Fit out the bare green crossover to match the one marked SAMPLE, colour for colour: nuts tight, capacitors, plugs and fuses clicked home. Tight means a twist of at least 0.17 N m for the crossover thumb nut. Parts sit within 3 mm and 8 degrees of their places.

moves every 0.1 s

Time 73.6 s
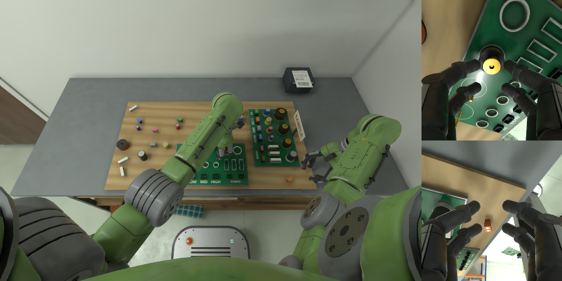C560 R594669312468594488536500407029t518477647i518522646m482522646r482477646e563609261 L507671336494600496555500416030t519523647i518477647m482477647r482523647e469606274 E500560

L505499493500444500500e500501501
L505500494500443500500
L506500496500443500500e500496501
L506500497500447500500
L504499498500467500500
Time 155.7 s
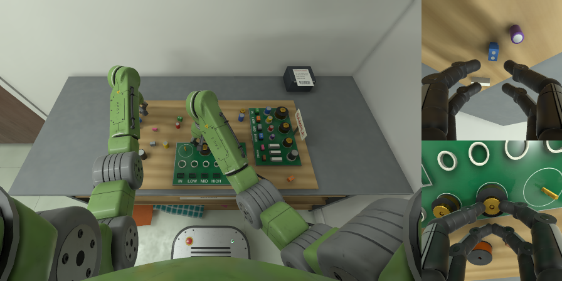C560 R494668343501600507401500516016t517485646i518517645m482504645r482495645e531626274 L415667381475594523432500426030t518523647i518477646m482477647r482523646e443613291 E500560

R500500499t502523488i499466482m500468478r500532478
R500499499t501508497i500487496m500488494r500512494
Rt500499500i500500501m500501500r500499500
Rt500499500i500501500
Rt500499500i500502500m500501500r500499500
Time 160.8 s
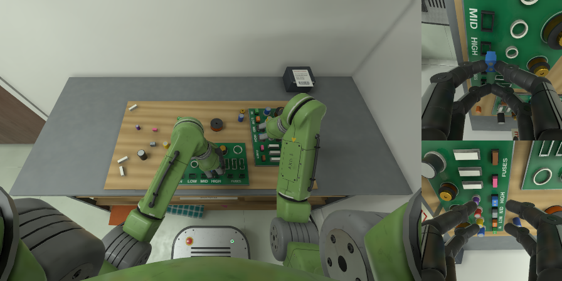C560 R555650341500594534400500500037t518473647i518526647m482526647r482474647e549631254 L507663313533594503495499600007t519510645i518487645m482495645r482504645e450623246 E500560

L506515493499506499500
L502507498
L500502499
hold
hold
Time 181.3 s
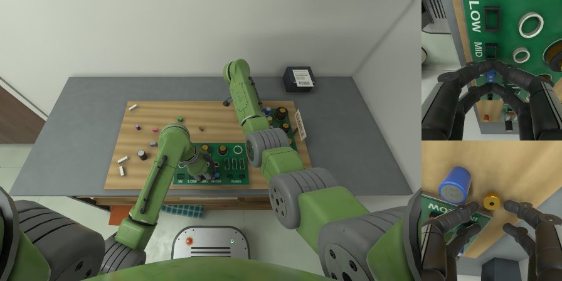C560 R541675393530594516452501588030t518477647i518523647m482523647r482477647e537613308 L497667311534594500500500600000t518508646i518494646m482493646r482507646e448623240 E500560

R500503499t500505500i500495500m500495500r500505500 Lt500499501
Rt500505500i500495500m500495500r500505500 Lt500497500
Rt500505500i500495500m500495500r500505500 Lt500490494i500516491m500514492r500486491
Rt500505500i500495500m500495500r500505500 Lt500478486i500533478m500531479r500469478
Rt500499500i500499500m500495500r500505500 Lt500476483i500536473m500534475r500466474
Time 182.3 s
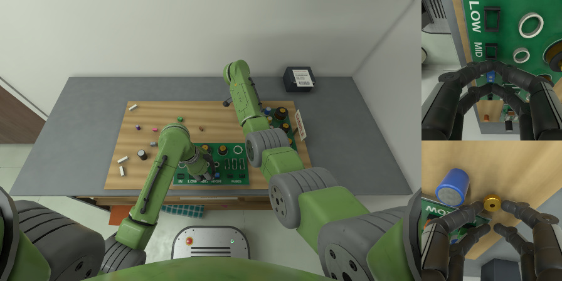C560 R541676394530594516452500588022t518482647i518520647m482509647r482491647e537613308 L497667311534594500500499600000t518508645i518496645m482494644r482506645e449623241 E500560

Rt500502499i500498499m500498499r500502499 Lt500501500i500501500m500499500
Rt500506498i500492497m500493496r500506496 Li500501500
Rt500510496i500485495m500488493r500512493 Lt500499500m500501500
Rt500512495i500482494m500485492r500515492 Lt500487493i500519489m500518490r500482490
Rt500511496m500486493 Lt500476484i500533475m500532476r500468476
L500497500t500475482i500535471m500534473r500466473
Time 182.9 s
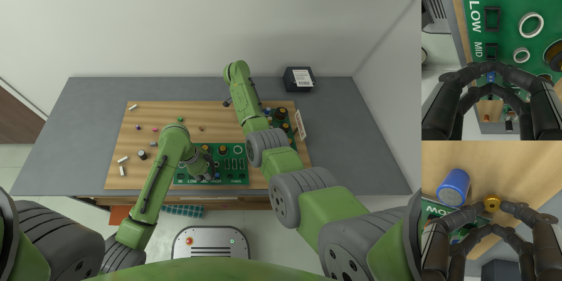C560 R541676394530594516452500588018t518484646i518518646m482506645r482495645e537613308 L497667311534594500500499600000t518507644i518497644m482495643r482505643e448623241 E500560

R500498498 L501486501t500489492i500518486m500518487r500482487
R500493498500499500500i500485495 L502478506500496500500t500515501i500487500m500487501r500513501
R499482498501497500500t500509497i500487496m500489495r500511495 L502480524500481500500t501531503i500465504m500466504r500533504
R496473496501490500500t500506499i500492498m500494498r500506498 L498485539500466499500t500531503i500464505m500465505r500534505
R487474492500473500500t500505499i500493498m500495498 L488490538500456499500t500519502i500474503m500476503r500524503
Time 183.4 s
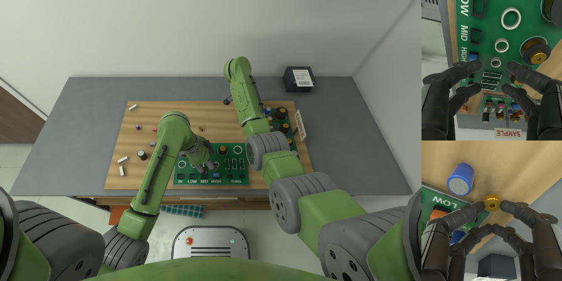C560 R540669393528594519446499584019t518484646i518519646m482506645r482494645e537615305 L497659321533594509473500596045t518533646i518472647m482471646r482529646e450620246 E500560

R479480487499457500500t500506498i500491497m500493497r500507497 L479494532501451499500t500505500i500491500r500509500
R475485483500449499500t500508497i500489496m500491496r500509496 L472496526502449499500t500499501i500499500m500499500r500501500
R474489482500448500500t500509496i500487496m500489495r500511495 L468496522502449500500t500498500m500502500r500499500
R473492482500448500500t500510496i500485495m500488494r500512494 L466497519501449500500t500498500i500502500r500498500
R473494482500448500500t500511495i500484494m500486493r500514493 L464498517501449500500t500498500m500502500r500498500e501501505
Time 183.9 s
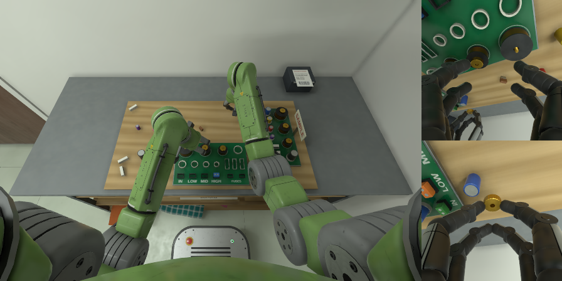C560 R526661385503594534400500510018t518485646i518519646m482506645r482494646e539624291 L482656337513593533406501535057t518536646i518464647m482463647r482537647e450619246 E500560

R474495481499447500500e503504493 L462499515502449501500m500502500r500498500e502500507
R474496481499447500500 L462500512502449501500r500498500
R474496479500448501500t500510496 L462500510502449501500t500499500i500501499
R475496478500448501500 L461500507501449502500m500501500
R475496477500448500500 L461499505501449502500i500501500r500499500
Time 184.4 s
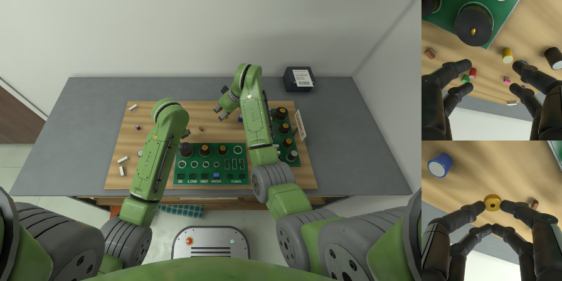C560 R511660374474594522437501422018t518485646i518519646m482506645r482495645e541624288 L460656344479593531417500444054t518535646i518465646m482465647r482535647e452617252 E500560

R476497477499448500500 L461500503501449501500t500499500i500501500m500501500r500499500e505496528
R477498477499448500500 L462501502501449501500m500501500
R478498477500448501500 L463501501500450502500r500499500
R479498476500448501500 L464501499500450502500
R479498476499448500500 L465501497500449502500
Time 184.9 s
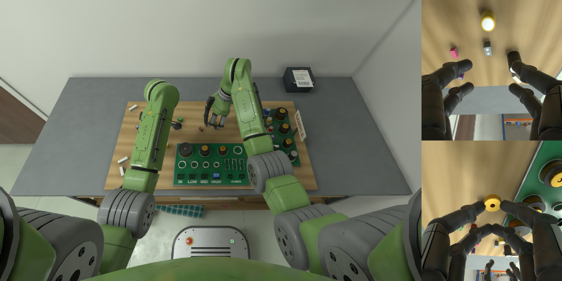C560 R498659361468594490530501405018t518485646i518519646m482506645r482495645e537617293 L439658344460592500499499400052t518534646i518466647m482466647r482534647e453611268 E500560

R481499477500448500500 L467502495500450501500
R482499477500448500500 L469502495500450501500
R482499478500448500500e488484505 L471503494500450502500e484481532
R483500479500448500500e487494505 L472504493500450501500e480488528
R483501480500448500500e486497504 L473505492500450501500e476491524
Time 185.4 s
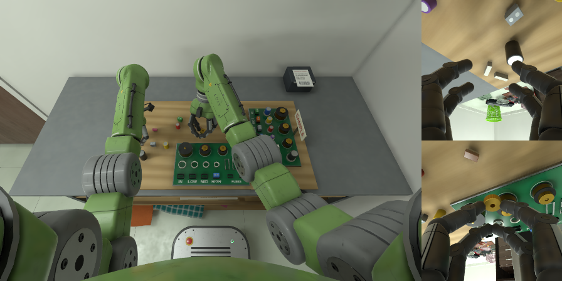C560 R489659348490594468596500472018t518485646i518519646m482506645r482495645e526607297 L423659340476591466581499442052t518534646i518466647m482466647r482534647e446599285 E500560

R483501481500447500500 L475505490499450501500e474494519
R483502481500447499500e485488499 L478507488499450501500e473497512
R484502482500449499500e486498496 L481509486500451501500e474499503
R485504484500452500500e487503495 L486512480500454500500e479505491
R486503487500457500500 L492513477500461500500
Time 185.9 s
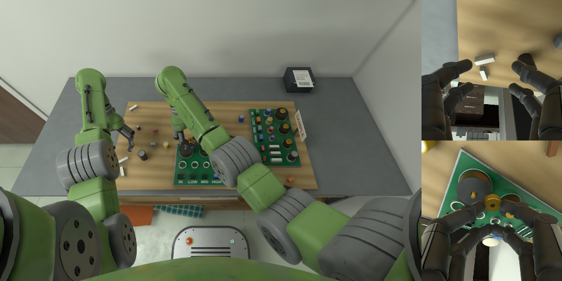C560 R481661339521594473578500563018t518485646i518519646m482506645r482495645e513604293 L412665333514590459595499530052t518534646i518466647m482466647r482534647e433599288 E500560

R490506489500467500500 L500513477499474500500
R494507492500478500500 L505511480500487500500e502510483
R498505496500489500500 L505506488e503509490
Rt500506498i500488496m500491496r500509496 L502501496500499501500e501503498
Rt500503499i500492497m500496498r500505498 L501499500e499500502
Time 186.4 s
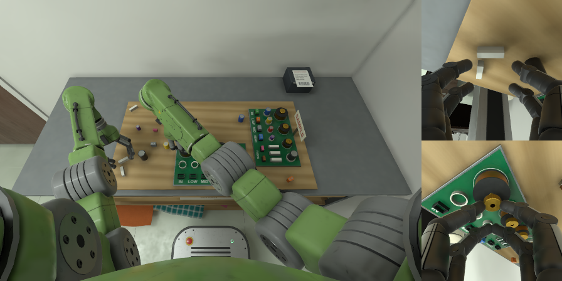C560 R477664337530594483550500587018t518485646i518519646m482506645r482494645e509603289 L413670326524590464584500554052t518534646i518466647m482466647r482534647e432602281 E500560

R500499500500500501500
Ri500493498m500495498
Rt500505498
R502499498
hold
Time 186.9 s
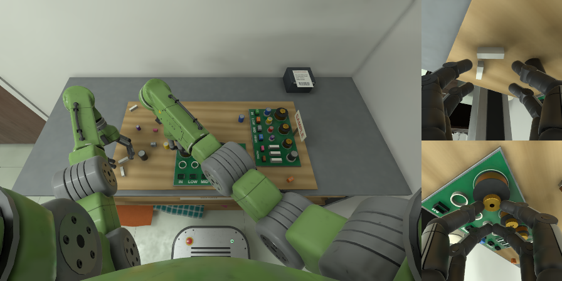C560 R477664337529594483550500587019t518483646i518519646m482507646r482494646e510603289 L413670326524590463584500554052t518534646i518466647m482466647r482534647e432602280 E500560

R502499498
R501499497e499496500
hold
hold
R502501498
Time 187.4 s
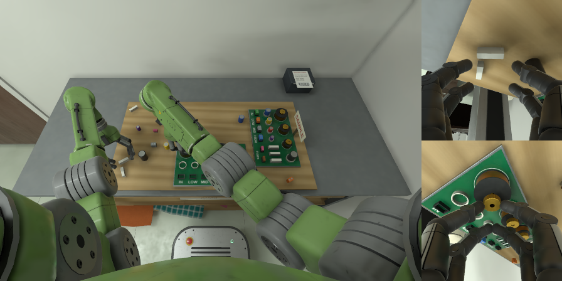C560 R477665336529594483550500587019t518484646i518519646m482507646r482494646e510603289 L413671326524590463584500554052t518534646i518466647m482466647r482534647e432603280 E500560

R502502499
R501503499
R501503499
R500502497500515500500
R498501496500539500500
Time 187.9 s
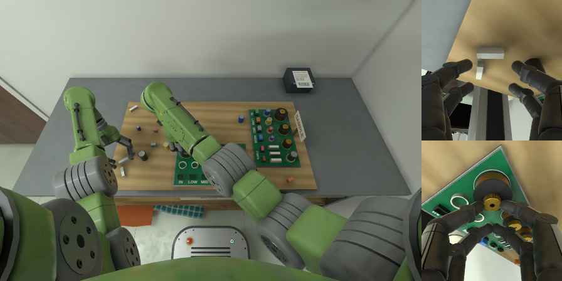C560 R477667336528594480558500582019t518484646i518519646m482507646r482494646e510604289 L413671326524590463584500554052t518534646i518466647m482466647r482534647e432603280 E500560

R497500496501554500500i499492497m500494497
R497499497500557500500t500506498i499490496m500492496r500507496
R496499498500558501500t500508498i499488496m500490496r500509496
R496499499500558500500t500509497i499487496m500489495r500511495
R496499500500558500500t501511496i499486495m500488494r500512494
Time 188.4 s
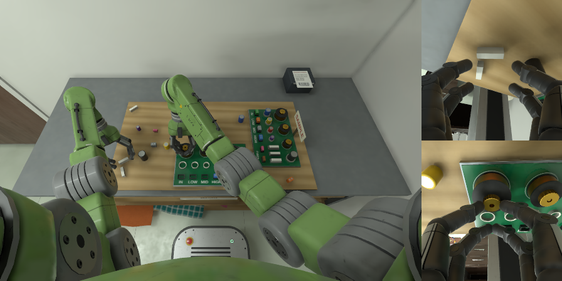C560 R473667334496594466599500489019t518483647i518518646m482506645r482494645e518616291 L413671326524590463584500554052t518534646i518466647m482466647r482534647e432603280 E500560

R496499501500558500500t501512495i499485494m500486493r500514493
R498499502500558500500i499485494
R498500503500558500500t500512495i499485494
R499500504500558500500t500512495
R500500504500559500500
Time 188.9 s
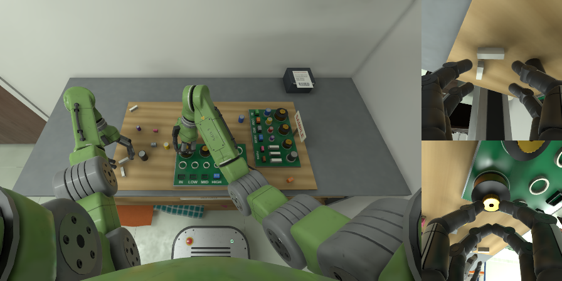C560 R471667337469594488536500407018t518483647i518517646m482506645r482495645e528632281 L413671326524590463584500554052t518534646i518466647m482466647r482534647e432603280 E500560

R502500504500559500500
R503500504500559500500
R504500504500558500500i499487495
R505501503501558500500
R505501502501558499500i499489496m500488494r500512494
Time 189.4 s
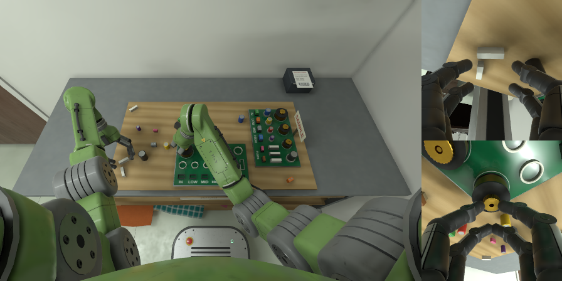C560 R472667341474594523433500426016t518484646i518516645m482506645r482495645e530638269 L413671326524590463584500554052t518534646i518466647m482466647r482534647e432603280 E500560

R506501501500559499500t500506498i499496499m500494498r500506498
R506501500500558500500
R506502499500558499500
R506502498500558499500
R506502497500558499500
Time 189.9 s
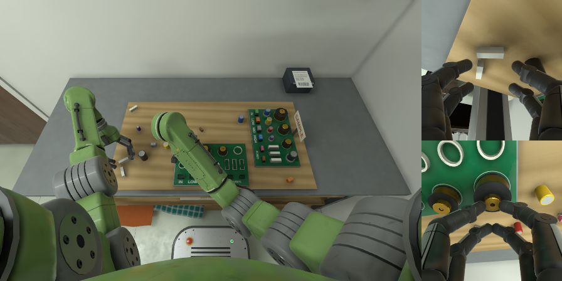C560 R475666342509594533404499527016t518486646i518517645m482506646r482494646e521635271 L413671326523590463584500554052t518534646i518466647m482466647r482534647e432603281 E500560

R506502496500558499500
R505502495500558499500
R504502495499558499500
R503502494499559499500t501503499i499494499m500494497r500506497
R502502494500558499500
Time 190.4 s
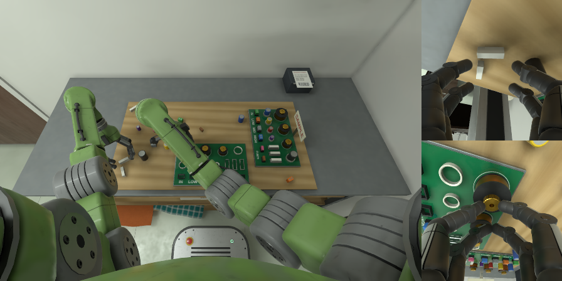C560 R478667339533594506481500598016t518484646i518516645m482506646r482494646e511623282 L413671326523590463584500554052t518534646i518466647m482466647r482534647e432603281 E500560

R502501493500558499500t501505498i499496499
R502501494500543500500
R502501496500519500500
hold
R502501498499500499500
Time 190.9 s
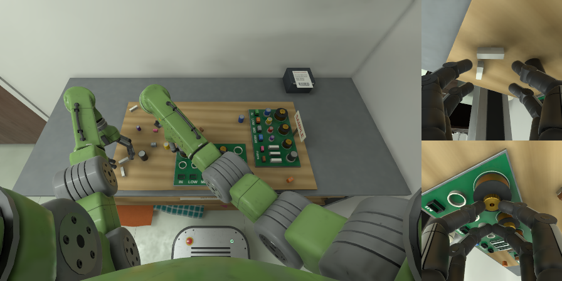C560 R477667337530594487541500591016t519485646i518516645m482506645r482494646e510613287 L413671326524590463584500554052t518534646i518466647m482466647r482534647e432603281 E500560

R502501498499500499500
hold
Rt500504499i499495499
Rt500502500i500498500m500497499r500503499
R502502499500498500500t500499500i500501500m500501500r500499500
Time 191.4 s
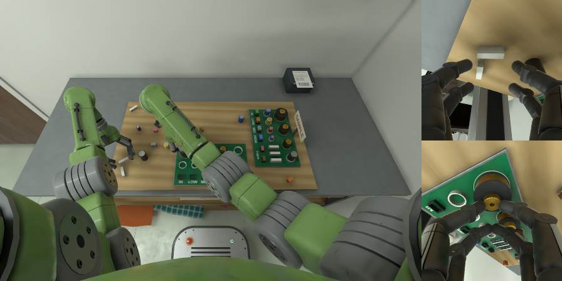C560 R477667337531594486541500591016t519485646i518517645m482506646r482494646e510613288 L413671326523590463584500554052t518534646i518466647m482466647r482534647e432603281 E500560

hold
R503501499499497499500t500499500i500502500m500502500r500498500
R503501500500483500500t500498500i500503500m500502500r500498500
R503502502501461503500t500496500i500504500m500503500r500497500
R503501503500446505500t500492500i500509501m500512500r500488500
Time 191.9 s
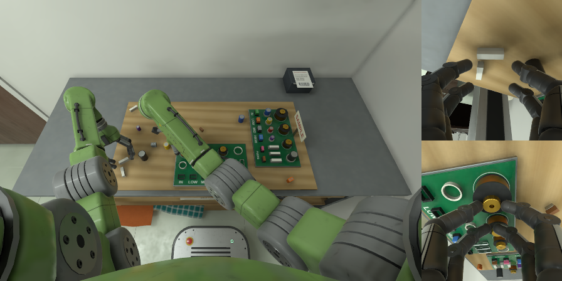C560 R478668338530595499503500600024t519481646i518521645m482510646r482490646e512616284 L413671326524590463584500554052t518534646i518466647m482466647r482534647e433603280 E500560

R502500504499442505500t500492500m500513500r500487500 L501498498500500500500
R500500505499443504500t500496501i500505501m500511501r500489501
R499500505498443504500t500501501i500500501m500506501
R497500505497444504500i500498501
R496501504496444503500i500496500r500498500
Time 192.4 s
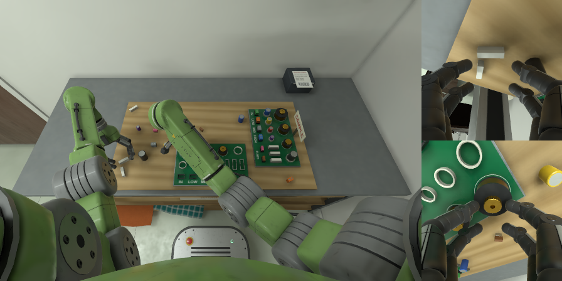C560 R476668342510598518413500549033t519477647i518526647m482522647r482478647e520624275 L413671326524590463584500554052t518534646i518466647m482466647r482534647e432603281 E500560

R495500502495444502500m500501500r500499500
R494500501495443501500
R494500500495443500500
R494501498495444498500
R494500496496444498500
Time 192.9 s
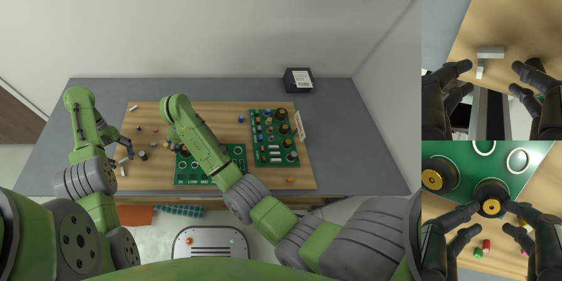C560 R472669342495599509416500446030t519477647i518523647m482523647r482477647e523622276 L413671326524590463584500554052t518534646i518466647m482466647r482534647e432603281 E500560

R494500494496443497500
R496500493497443497500
R498499492499443499500
R500500491500443500500
R501500491500443500500
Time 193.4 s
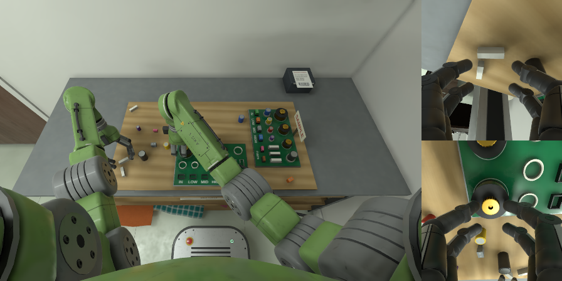C560 R470669338494600499508500400030t519477647i518523647m482523647r482477647e522618278 L413671326524590463584500554052t518534646i518466647m482466647r482534647e432603281 E500560

R503500491500444500500
R504499492500444501500
R506499493500443501500
R507500494500443500500
R508500495500443500500
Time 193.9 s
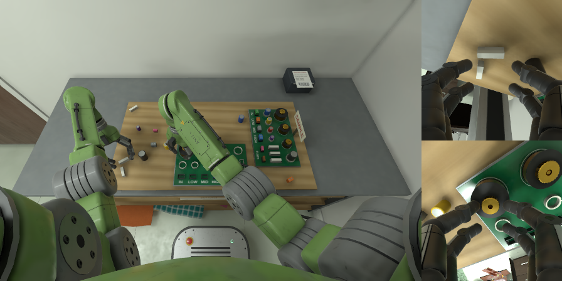C560 R472669334497600493592500460030t519477647i518523647m482523647r482477647e522613278 L413671326524590463584500554052t518534646i518466647m482466647r482534647e432603281 E500560

R509499497500443500500
R509500499501444500500
R509500500500444500500
R508499502500443500500
R507499504500443500500
